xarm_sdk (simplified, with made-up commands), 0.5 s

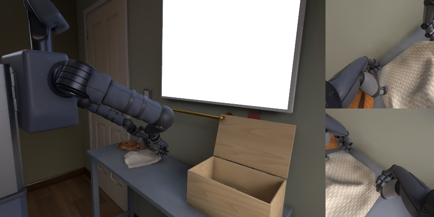R 617 -98 38, 3 14 -99, 100 -5 2, 0, tips 16 44 121, 21 59 124, 5 58 124, -13 56 122, -27 57 109. L 667 84 22, 5 -1 -100, -97 22 -5, 54, tips 15 -12 124, 21 -81 125, 4 -81 126, -12 -81 121, -28 -83 109. Camera -224 -815 506, 77 62 -15, 63 -77 1
right.set_servo_cartesian([617.2, -97.6, 37.7, 179.0, -8.3, 87.1])
right.set_gripper_position(0)
right.move_thumb(15.8, 44.1, 120.8)
right.move_index(21.5, 58.9, 124.5)
right.move_middle(4.6, 57.7, 124.0)
right.move_ring(-12.5, 55.8, 121.8)
right.move_little(-27.1, 57.3, 109.4)
left.set_servo_cartesian([666.8, 84.2, 22.4, -177.2, 0.0, -103.0])
left.set_gripper_position(475)
left.move_thumb(15.0, -12.3, 124.5)
left.move_index(21.3, -80.9, 125.3)
left.move_middle(3.8, -80.9, 125.5)
left.move_ring(-12.4, -81.4, 121.4)
left.move_little(-27.8, -83.5, 108.9)

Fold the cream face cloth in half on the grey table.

right.set_servo_cartesian([617.2, -97.5, 37.7, 179.0, -8.3, 87.2])
right.move_thumb(16.6, 53.2, 116.9)
right.move_index(20.8, 50.4, 121.5)
right.move_middle(4.7, 55.9, 123.2)
right.move_ring(-12.5, 55.9, 121.8)
right.move_little(-27.0, 57.2, 109.4)
left.set_servo_cartesian([666.9, 83.3, 16.9, -177.1, 0.0, -102.9])
left.set_gripper_position(478)
left.move_thumb(15.2, -12.9, 124.5)
left.move_index(21.3, -81.1, 125.3)
left.move_middle(3.9, -81.0, 125.5)
left.move_ring(-12.3, -81.6, 121.4)
left.move_little(-27.8, -83.6, 108.9)
